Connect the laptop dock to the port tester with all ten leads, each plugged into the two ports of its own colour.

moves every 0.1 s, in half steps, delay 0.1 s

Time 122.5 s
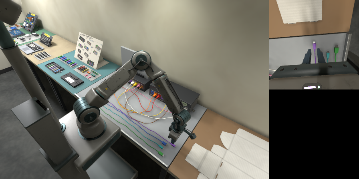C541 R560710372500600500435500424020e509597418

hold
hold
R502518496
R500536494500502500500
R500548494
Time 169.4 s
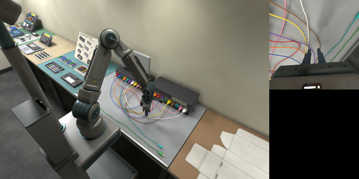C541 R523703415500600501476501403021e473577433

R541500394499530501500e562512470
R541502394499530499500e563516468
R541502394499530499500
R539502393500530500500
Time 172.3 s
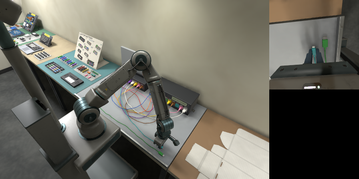C541 R541721369500600500434500425012e509595416

R501436504500480500500
R505426514500468500500
R514432530500460500500
R524446546499458501500
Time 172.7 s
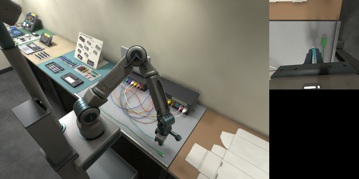C541 R541709371501600500447500415012e500586417

R529462561499460501500
R534480569501460501500
R536492571501458501500e488504528
R536498571500458500500e493510528
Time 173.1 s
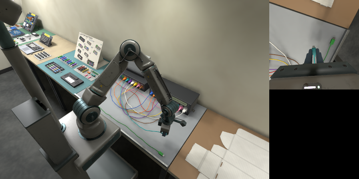C541 R547702383500600500474500404012e495585422

R535500574500460500500e493510525
R535500574501460499500e495510521
R534500572501458499500
R534500572500458500500
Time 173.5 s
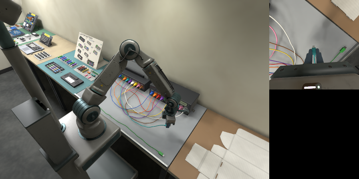C541 R555702398500600500503500400012e494587427

R535500574500460500500
R535500574500460500500
R535500574501458499500
R534500572500458500500
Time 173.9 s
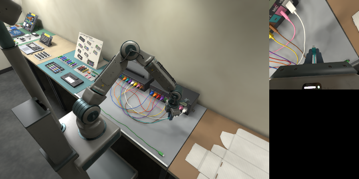C541 R561702413500600500532500405012e494590431

R536502571500460500500
R537504572500460500500e511530520
R536512571503460500500e515534519
R536522568501458501500
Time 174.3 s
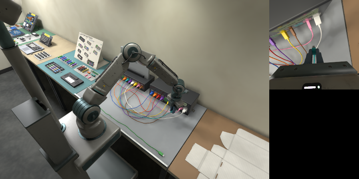C541 R569703428500600500558500418012e497596434

R532532555500464500500
R525542542500472500500
R517536528501484499500
R511520515
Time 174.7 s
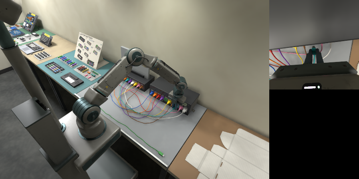C541 R574710439499600500575500434012e502604436

R507504507
hold
hold
hold
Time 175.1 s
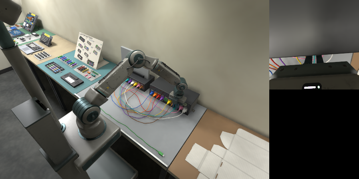C541 R576711440500600500576500435012e502605437

hold
hold
R504500504
R508500512503498500500
R509500513
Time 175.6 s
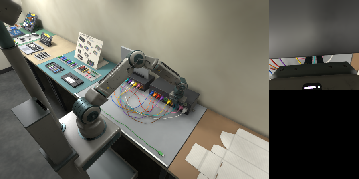C541 R576711441500600501576501435012e502605437

R511500512
R515500516
R520500522
R520500522
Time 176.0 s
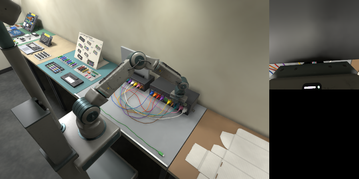C541 R578711443499600501576501435012e504608437

hold
R507500507
R501500499
R497500497
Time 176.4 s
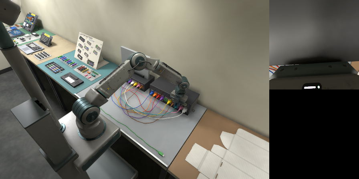C541 R578711443499600501576501435012e504608437

hold
hold
R497500500500500500510
R497500500500500500506
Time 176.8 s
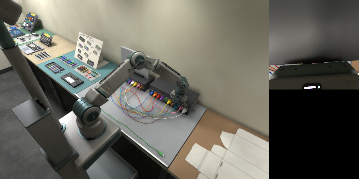C541 R578711443500600501576501435022e503607437

R499498499
R501498499
R500496497
R496474490500506500500
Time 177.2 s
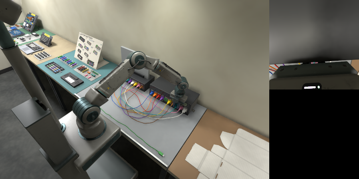C541 R578711443500600501576501435018e503606436

R488452478500516500522
R478452458500526500500
R470470438499534501500e476462492
R468486424499540501500e483468491
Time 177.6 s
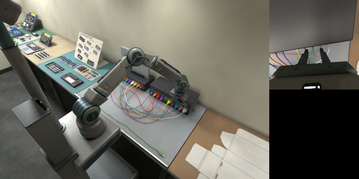C541 R574703435500600501565501424040e499599434

R468496421500542500500e488472487
R469500420500542500500
R468502418499540501500
R468502421499540501500
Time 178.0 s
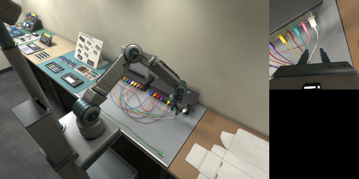C541 R568702419500600501540501408040e497593431

R468502421500540500500
R469502420500542500500
R468500418499542501500e502488485
R469500420499540501500e503492486
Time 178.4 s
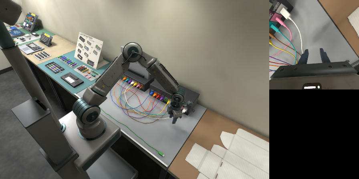C541 R562703402500600501511501401040e497589427

R468502421500540500500
R468504421500540500500
R466502419499540501500
R469500420499540501500
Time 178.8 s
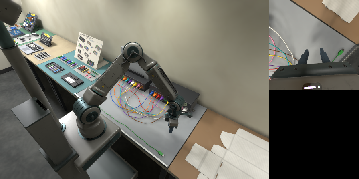C541 R555703386500600501483501401040e499588422

R469500420500540500500
R469502420500540500500e515500475
R466504419499542501500
R466510422499542501500
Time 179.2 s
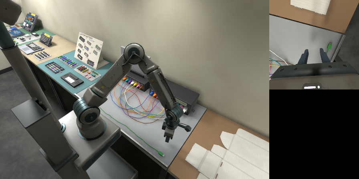C541 R549704370500600500455500411040e502587416

R470518427500540500500
R477530443500536500500
R484538463500528500500
R492530483499516501500
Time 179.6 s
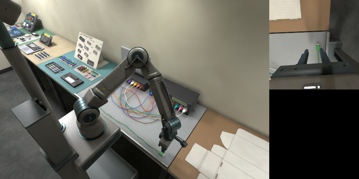C541 R544709358500600500434500425040e508590410

hold
R500500500499502499500
hold
R500500500500500500500
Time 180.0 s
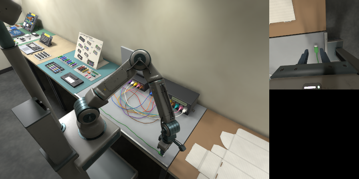C541 R544711357500600500432500427040e509591410

R499502501500498500484
R484514504500496500500
R471524507500494500500e503504500
R476532506
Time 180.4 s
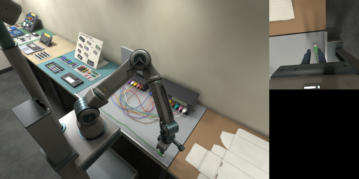C541 R541713357500600500434500425024e509591409

R490532504
R499532499
R500530500
R500524500
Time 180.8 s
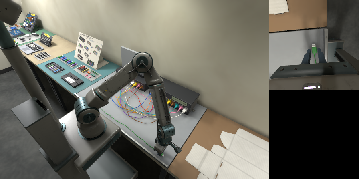C541 R539720358500600500434500425024e512595408

R501518501
hold
R500506500500500500476
hold
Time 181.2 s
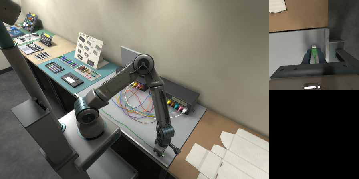C541 R540721358501600500434500425016e513596407

hold
hold
R499502499
R499476499500494500500
R499444501500484500500
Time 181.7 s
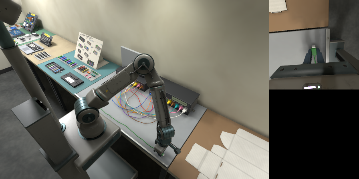C541 R540720358500600500435500424016e512595408

R502418517500472500500
R506418538499464501500e442450535
R510436564500460503500e443462545
R512460584501460501500e449472545
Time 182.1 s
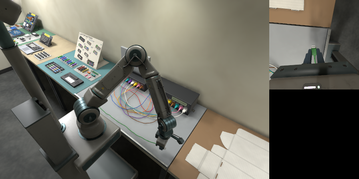C541 R541705365500600500454500411016e501585413

R515480595500458500500
R515492598500458500500
R516500600500460500500
R515502598500460500500
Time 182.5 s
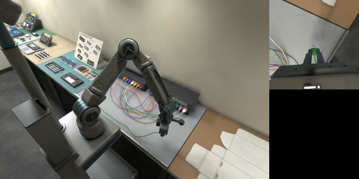C541 R543702385500600500482500402016e493582421

R515500598500458500500
R515500598501458499500e477504537
R516500600503460500500e480508537
R516502600501460501500e482510533
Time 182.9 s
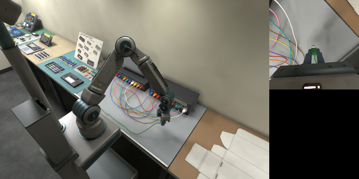C541 R546702405500600500511500401016e488583429

R516500597500458500500e483512529
R515500598500458500500
R515500598500460500500
R516500600500460500500
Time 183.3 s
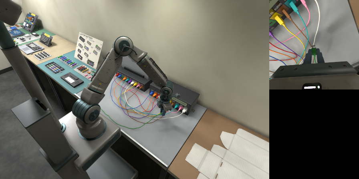C541 R549702425500600500539500408016e485585435

R517502598501460499500
R516504597501458499500
R518514595500458500500
R519526588500460500500
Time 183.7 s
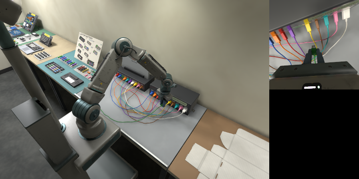C541 R553703445500600500564500423016e484590440

R519540567501470501500e519546529
R518544543503480500500
R513530523501490499500
R508512512
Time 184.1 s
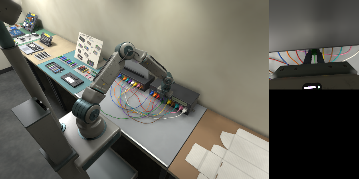C541 R556711455500600500576500435016e488598445

hold
hold
hold
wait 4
R504500504
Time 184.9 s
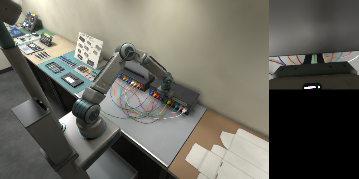C541 R556711456500600500576500435016e488598445

R510500510503502500500
R511500512
R514500512
R518500519
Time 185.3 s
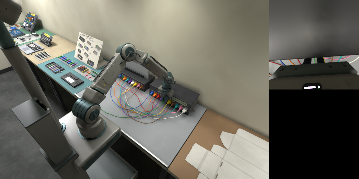C541 R558711458500600501575501434016e489600445

R523498525
R522500523
R519500521
R505500506
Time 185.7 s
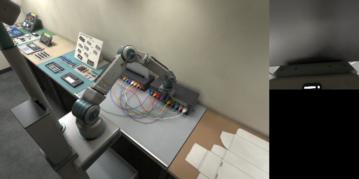C541 R560711460498600500575501434016e491602446

R499500499
R496500496
hold
hold
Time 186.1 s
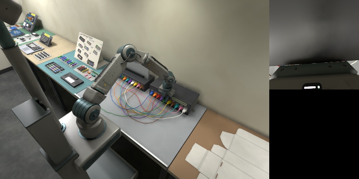C541 R560711460501600502575501434016e490601446

R497498497499500501510
R497498497499500501506
hold
hold
